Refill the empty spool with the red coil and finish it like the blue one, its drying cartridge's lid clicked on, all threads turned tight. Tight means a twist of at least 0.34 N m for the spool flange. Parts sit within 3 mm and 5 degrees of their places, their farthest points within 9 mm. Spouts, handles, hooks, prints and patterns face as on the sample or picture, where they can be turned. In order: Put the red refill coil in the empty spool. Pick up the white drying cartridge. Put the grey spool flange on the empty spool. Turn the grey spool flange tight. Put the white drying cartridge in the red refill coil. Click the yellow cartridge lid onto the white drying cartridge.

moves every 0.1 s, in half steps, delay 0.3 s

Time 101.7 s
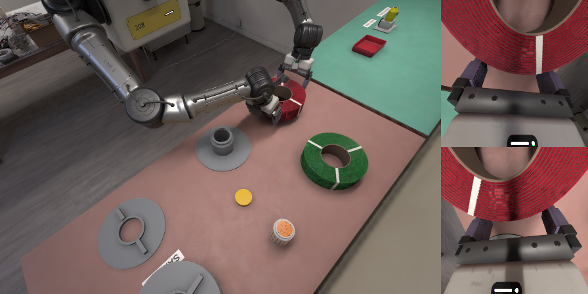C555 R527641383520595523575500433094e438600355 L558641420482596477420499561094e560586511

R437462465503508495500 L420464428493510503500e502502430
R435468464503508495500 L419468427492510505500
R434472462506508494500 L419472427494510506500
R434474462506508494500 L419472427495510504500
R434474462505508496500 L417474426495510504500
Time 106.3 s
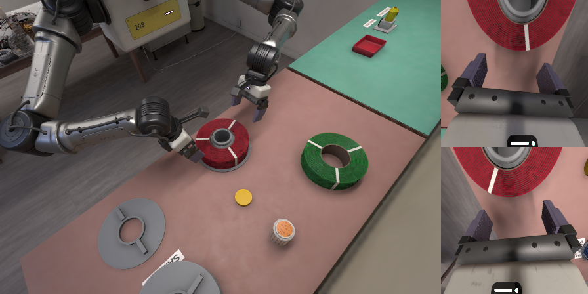C555 R465628342527595517557499418094e371593332 L510628375474594478437501578094e552590461

hold
hold
B500500499
B503500491
B509500476
B516500459
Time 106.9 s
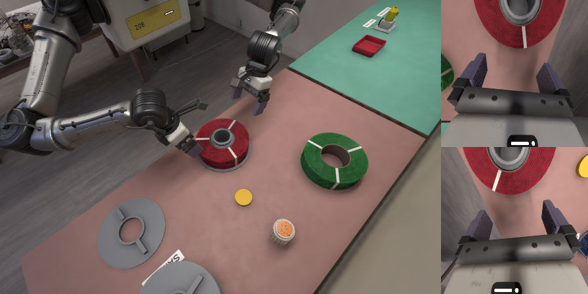C555 R465623342527595518557499418094e372591331 L510622375474594478437501578094e553587461

B522501445
B525502438
B526503435
R499500502 B524504438
B521504446
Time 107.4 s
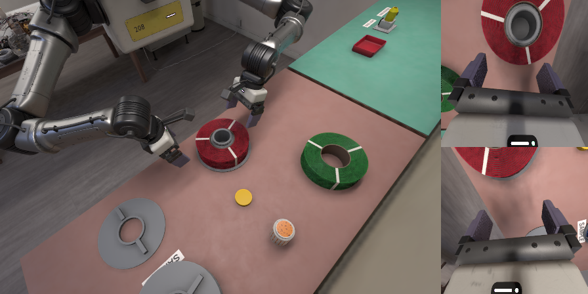C555 R455623333528595514547499412094e361591333 L503622361472594481446501584094e556588441

B515504459
B509503475
hold
hold
hold
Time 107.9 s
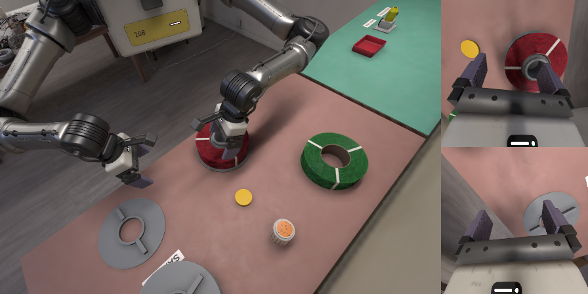C555 R435622320531595508527499404094e343591340 L489622337469594488466501594094e557588404

hold
L500500500
hold
hold
R496506491500494502500 L509500488500494502470
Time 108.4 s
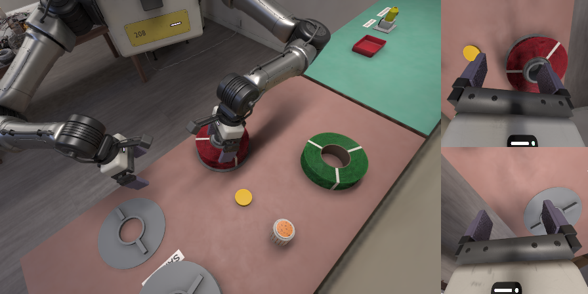C555 R434623320531595508526499403094e342591341 L487622336468594488467501594094e556588401

R491514477499486506500 L519500471499488504500
R485522466496478509500 L530500451497482505500
R481528457495472513500 L539500437496476509500
R478530452495468513500 L547502429495470511500
R479532450493468513500 L553500422493468511500
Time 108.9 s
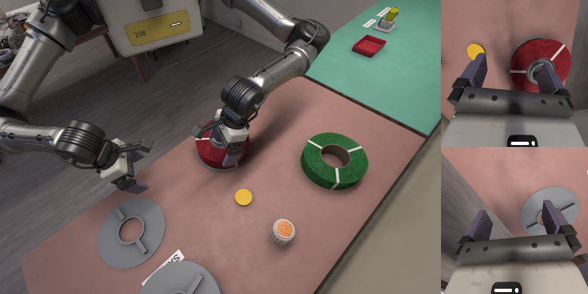C555 R432625316527596509533499406094e343591340 L490623331467593486461501592091e556588401

R479532450491468512500 L553500420492468508500e487496485
R479532450491468512500 L554500418492466508500e484494482
R479530450491468512500 L554500418492466508500e480494479
R479532450491468510500 L552500417490468508500
R480530450490468510500 L554500418488466508500
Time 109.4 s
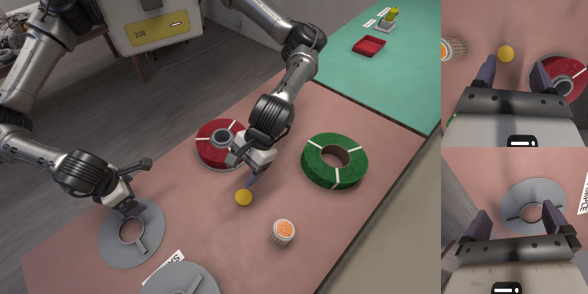C555 R426634303513599509560500420094e348590338 L504623311465589471437500577064e554588399

R480528452490470510500 L554500418490466508500
R484524462490476506500 L550500423490468506500
R490518473493476505500 L547498431489472504500
R495508487495446503500 L537498447491478502500
R499502496498412500500 L524500465495486503500
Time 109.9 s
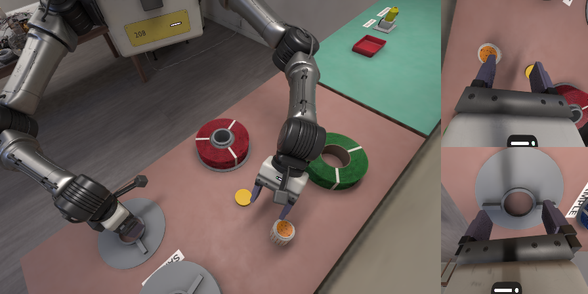C555 R421642290501600503580500441094e353590336 L519623289469583454416499554064e546587392

R498500500500396500500e497484495 L510498482496492501500
R498500500500392500500
R500500500500390500500 L500500500
R502500500500390500500
R502498500500392500500e498488498
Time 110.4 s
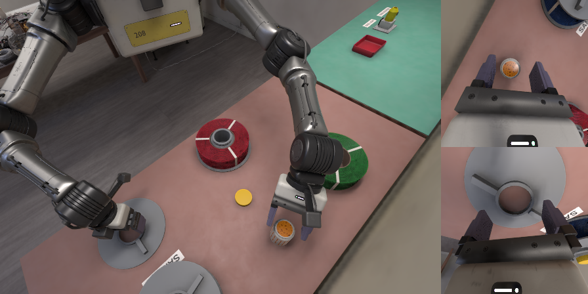C555 R420643287500600500600500506094e354588335 L525623278475580445409500541064e538585385

R500500500500392500500
R500500500500390500500
R500500500500392500500e499484496 L500500500
R500500500500392500500
R500500500500390500500
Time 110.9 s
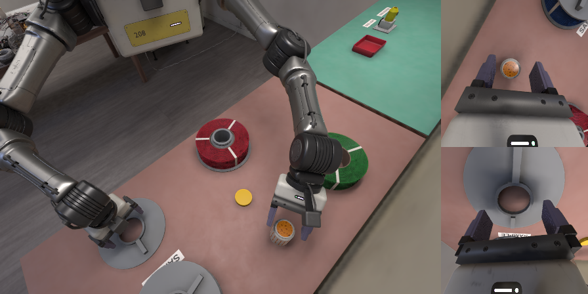C555 R420644287500600500545500589094e354585334 L525623278475580445409500541064e538585385

R500500500500390500500
R500500502500390500500
R500500500500392500500
R500500500500390500500e501488496
R500500500500390500500
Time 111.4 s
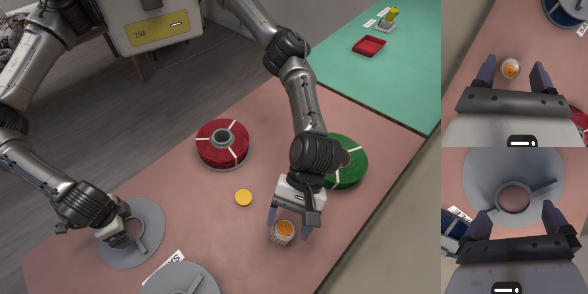C555 R420644287500600500446500584094e354583333 L526623278475580445409500541064e538585385

R500498500500392500500
R500500500500394500500
R500500500500400500500
R500500500500438500500e500490498
R500500500500478500500
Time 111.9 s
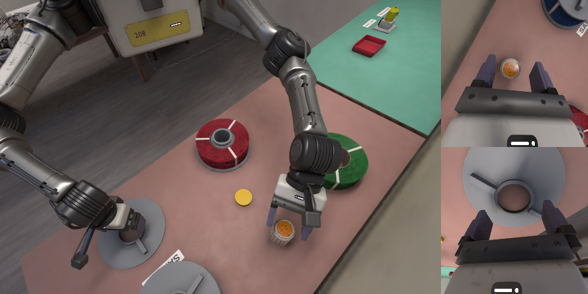C555 R420643287500600500400500497094e354581333 L525623278475580445409500541064e538585385

hold
hold
R500516500500502500500 L502516500
R500532498 L502532498502500500500
R500542500500502498500 L502542500
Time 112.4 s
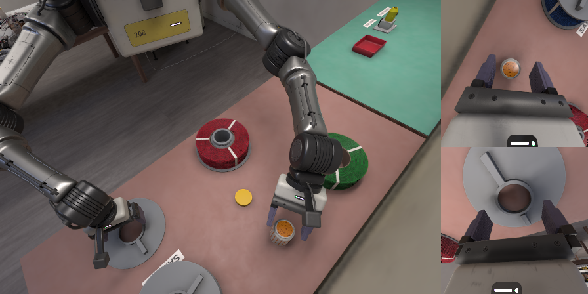C555 R420643287500600500409500459094e354579332 L526623278475580445409500541064e538585385

R500542500 L500542500
R500532500 L500532500
R500520500 L500518500500500500473
L500508498
R500502498500500500476 L500506498
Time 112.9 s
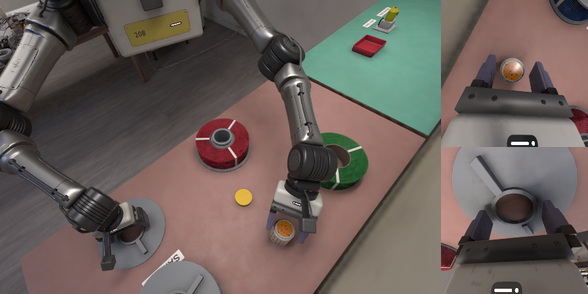C555 R420653287501600500408501460094e356583333 L526632278475580446409499541064e535588385

L500502500
R500502500
hold
hold
hold
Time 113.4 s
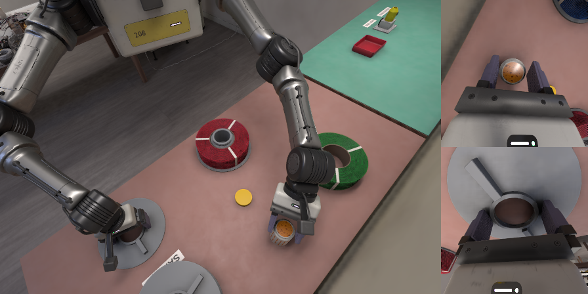C555 R420654287500600500408501460089e356585333 L526634278475580446409499541049e533589384

hold
L500500500500500500494
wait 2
R503484503500496500500
R508466508500490500500
R522452521500480500500
R537448537500470500500
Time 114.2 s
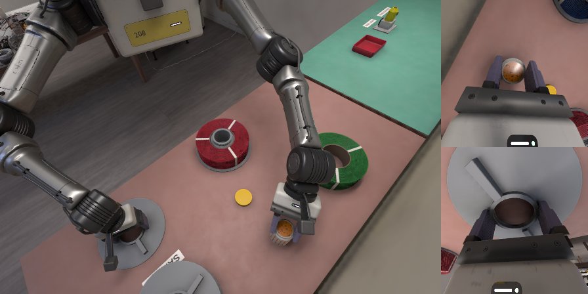C555 R420654287500600500408500460081e356585333 L526634278475580446409500541043e534589384

R552452553500464500500
R560462561500464500500
R567472566500464500500e529486488
R572476572500462500500
R571478574500462500500
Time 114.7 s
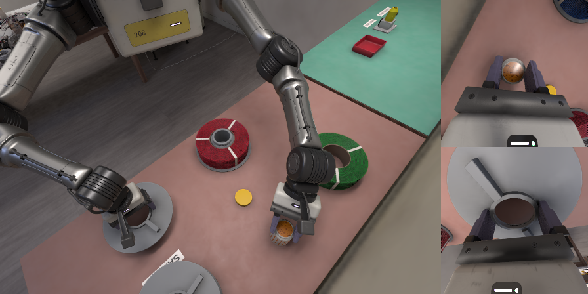C555 R429642296500600500421500439081e356580332 L526634278475580446409500541043e534589384

R573478576502462500500
R575480576502464500500
R575480575500464500500
R573480574500462500500
R573478574500462500500e571492496
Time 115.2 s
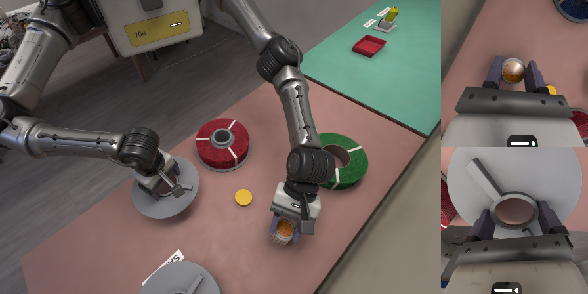C555 R449635316500600500448500415081e367578329 L526634278475580446409500541043e534589384

R573480574500464498500e574490498
R574482572500464500500e580490502
R572488572500462500500
R570494571500462500500
R565506566502464500500
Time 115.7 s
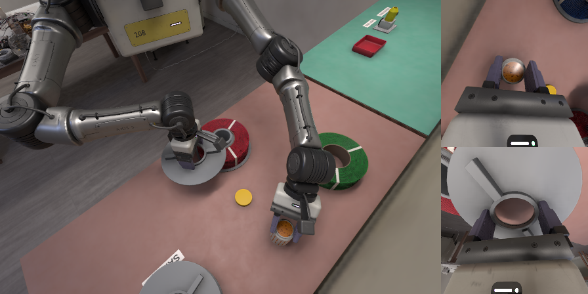C555 R469630337500600500481500402081e386577327 L526634278475580446409500541043e533589384

R559514558500468500500
R543520545500476498500
R527520527500484498500
R511512513500490500500
hold
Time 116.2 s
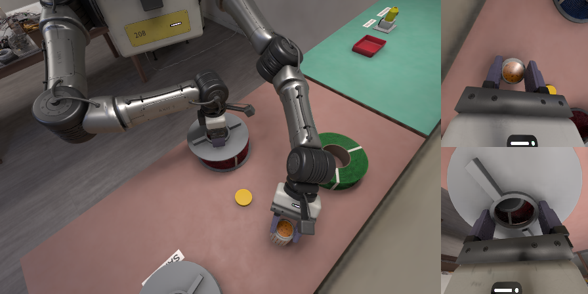C555 R487631355500600500514500401081e408578331 L526634278475580446409500541043e534589384

hold
hold
hold
R498510498
R497518495
R497520497502500498500
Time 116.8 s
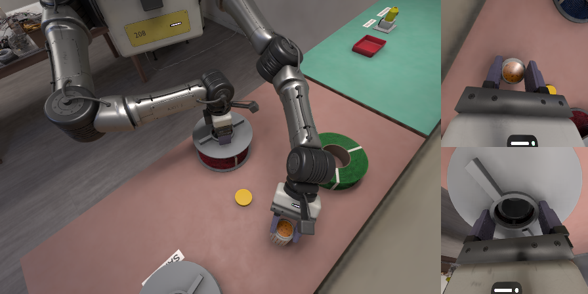C555 R489633357500600500520500402081e412579332 L526634278475580446409500541043e534589384

R498518500
R500518500
R500516500500508500500
R500510500500546500500
R500508500502584500500
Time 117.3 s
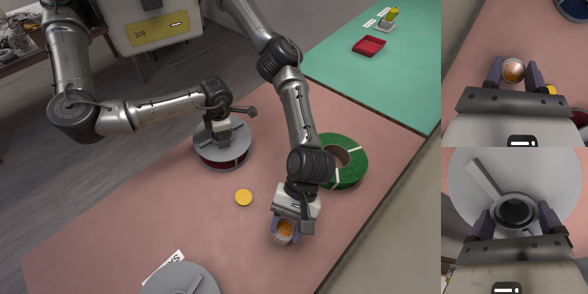C555 R489638357501600501520501402081e411582333 L526634278475580446409500541043e534589384

R500508500502604500500
R500508500502608500500
R498508502502610500500
R498508502502610500500
R498506502502610500500e496524507
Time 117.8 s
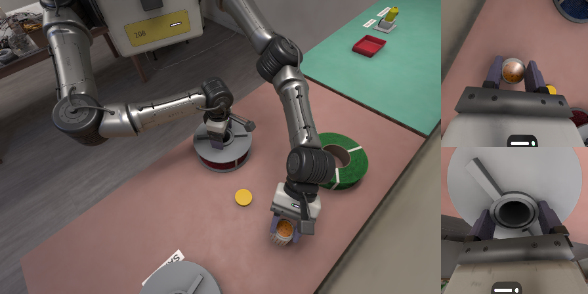C555 R489639357501600500458500409081e410586334 L526634278475580446409500541043e534589384

R498506502504610501500
R498506500502610498500
R498506500502610500500
R498506502502610500500
R498504502500608500500
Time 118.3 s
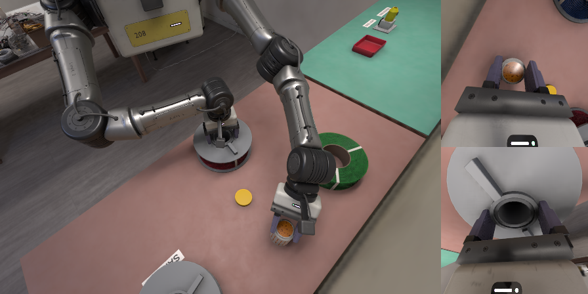C555 R489639357500600500400500490081e410592336 L526634278475580446409500541043e534589384

R498504502500608500500
R500504502502610500500
R500504502502610500500
R500504502502610500500e499520512
R500504502502610500500e499508506
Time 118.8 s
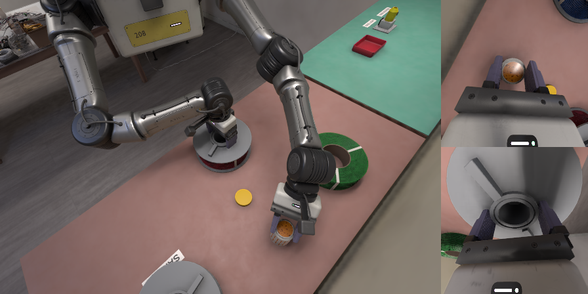C555 R489639357500600500441500581081e409601339 L526634278475580446409500541043e534589384

R500502502502610500500e500502502
R500502502502610500500e500504502
R500502502502610500500e498498498
R500502502502608498500e498504502
R500502502502606498500e498500500
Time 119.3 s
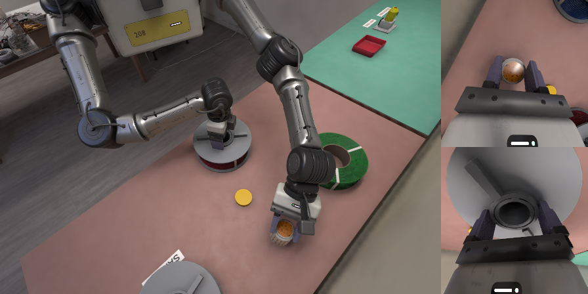C555 R489639356500600500540500592081e409605342 L526634278475580446409500541043e533589384

R500500502502608498500e498500500
R500500502502608498500e498500500
R500500502502608498500e498506502
R500500500502608498500e498502500
R502500500500608498500
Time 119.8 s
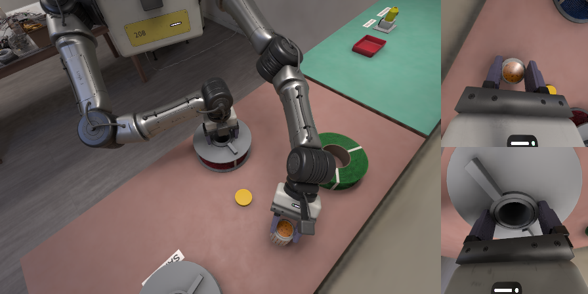C555 R489639357500600500599500511081e409605342 L526634278475580446409500541043e534589384

R502500500500598500510e501522515
R502500500500558500509
R500500500500520500500
hold
hold
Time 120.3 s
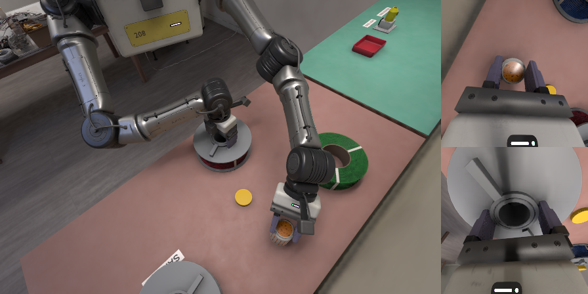C555 R489640357500600501567500426081e409608344 L526634278475580446409500541043e534589384

hold
R500500498500494500500
R500500498500462500500
R500500500500426500500
R500500500500412498500
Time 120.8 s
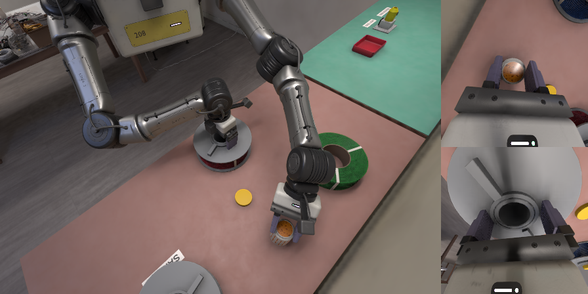C555 R489640357500600501565500424090e409609344 L526634278475580446409500541043e534589384

R500500500500416498500e498470483
R500500500498448500500
R500502500498482500500
hold
R500502500502500500480
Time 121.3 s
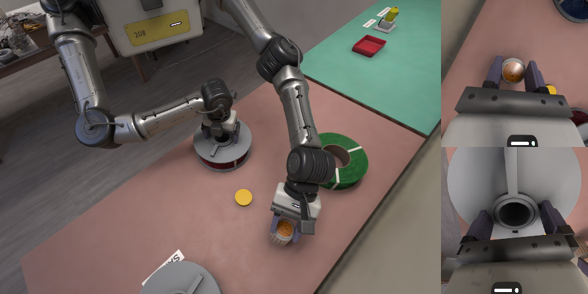C555 R489639357501600501598500479090e409603341 L526634278475580446409500541043e534589384

hold
hold
hold
hold
hold
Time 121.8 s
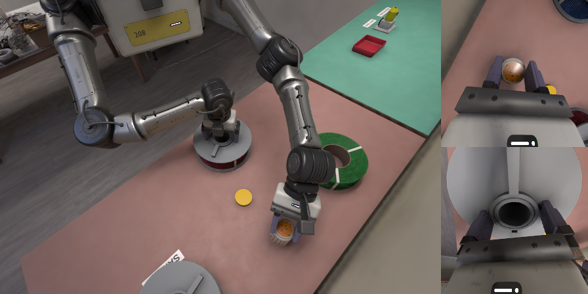C555 R489640357500600501598500483090e409602340 L526634278475580446409500541043e533589384

R500502500500508500500
R500502500500546500500
R500506500500582500500
R500514500500576500500
R500522500500554500500
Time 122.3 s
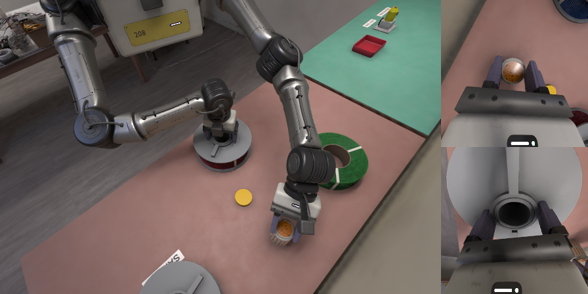C555 R489640357500600501597500476080e409602341 L526634278475580446409500541043e533589384

R500524502500542500500
R498524502500536500500e496516507
R497524503500522500500
R498524502500510500500
hold
